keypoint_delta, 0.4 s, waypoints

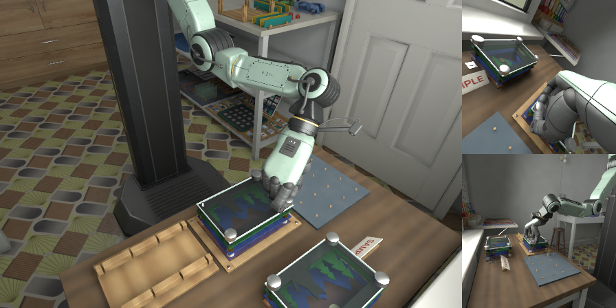R 128 512 484, 0 100 0, -61 0 -79, 9, tips 22 36 129, 24 74 131, 8 54 76, -13 51 67. Base. Camera 1304, 0 61 79, 100 -1 0

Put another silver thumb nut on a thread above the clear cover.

R500500500503499504497499497t495497500i504504500m500500503r500499503 B500500500
